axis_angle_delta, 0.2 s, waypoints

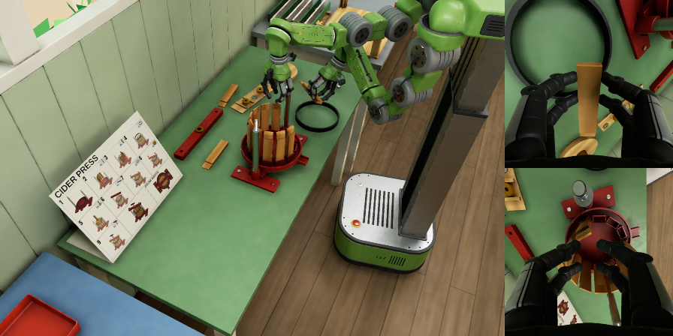R 552 199 258, 0 -3 -100, -89 46 -1, 21, tips 18 -18 147, 18 18 147, -18 18 147, -18 -18 147. L 427 -52 91, 39 28 -87, 72 50 48, 27, tips 18 22 146, 18 -22 146, -18 -22 146, -18 22 146. Base. Camera 334 1443 1228, 16 -66 -73, -97 -24 0

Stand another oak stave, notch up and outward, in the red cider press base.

right position: -3.8 3.5 1.6; rotation: -0.02 -0.03 -1.00 22.0; gripper: 2.1; thumb: 0.0 0.0 0.0; index: 0.0 0.0 0.0; middle: 0.0 0.0 0.0; ring: 0.0 0.0 0.0
left position: -2.9 5.5 1.4; rotation: -0.01 -0.71 0.71 21.9; gripper: 1.3; thumb: 0.0 -0.7 -0.2; index: 0.0 1.1 -0.3; middle: 0.0 1.2 -0.3; ring: 0.0 -1.2 -0.4
base: 0.0 0.0 0.0
